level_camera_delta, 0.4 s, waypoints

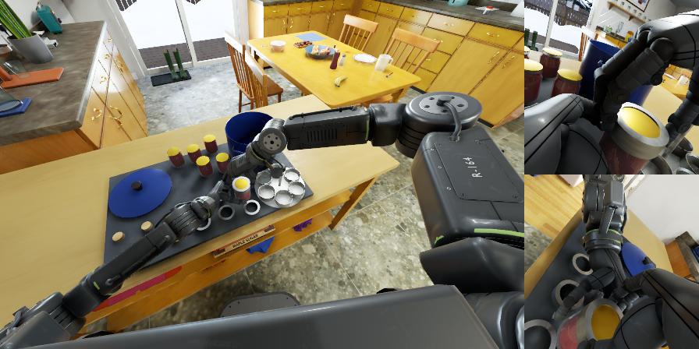R -65 458 323, -2 100 6, -99 -1 -16, 47, tips 23 9 104, 18 69 106, 4 68 105, -8 36 47, -19 35 42. L -70 502 325, 86 45 25, 28 0 -96, 72, tips 12 3 104, 20 -81 106, 5 -82 106, -9 -35 50, -19 -34 45. Base. Camera 585, 0 79 62, 100 0 0

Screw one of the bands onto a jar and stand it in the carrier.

R520497503500504500486t491537490i500481497m502483495r500499501l501499501 L482492501500499500495t500498500i500502500m500503500r500500504l501502503 B500500500
